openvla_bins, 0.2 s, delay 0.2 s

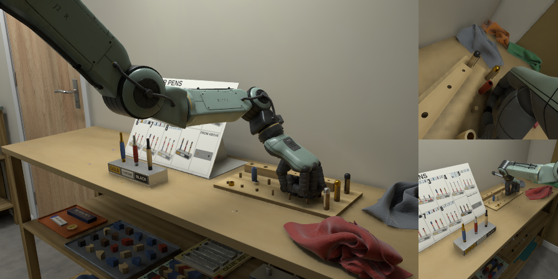R 227 146 997, 6 97 25, 74 13 -66, 3, tips 22 39 129, 24 71 131, 8 52 90, -13 49 80. Camera 414, -4 -97 -26

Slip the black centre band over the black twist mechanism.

125 121 127 127 127 126 0 128 129 129 128 127 129 128 128 126 128 128 126
